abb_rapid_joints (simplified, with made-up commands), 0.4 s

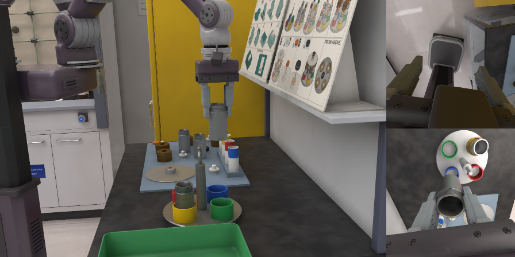R joints 109 43 15 74 0 49 -134, -98 -648 255, 1 1 -100, -42 91 1, 42. L joints -27 36 13 102 0 29 27, 412 4 232, 0 0 -100, 0 -100 0, 94. Torso joints 892. Base. Camera -1024 -873 442, 93 29 -23, 29 -96 -4
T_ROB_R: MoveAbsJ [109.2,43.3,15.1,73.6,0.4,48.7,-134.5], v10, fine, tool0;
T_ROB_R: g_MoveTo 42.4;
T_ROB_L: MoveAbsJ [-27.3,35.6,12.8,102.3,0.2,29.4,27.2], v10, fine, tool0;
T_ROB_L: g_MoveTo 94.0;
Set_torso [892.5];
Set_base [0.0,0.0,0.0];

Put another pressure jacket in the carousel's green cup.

T_ROB_R: MoveAbsJ [113.6,56.1,13.8,62.9,0.0,47.1,-135.8], v200, fine, tool0;
T_ROB_R: g_MoveTo 32.5;
Set_base [0.0,0.1,0.0];
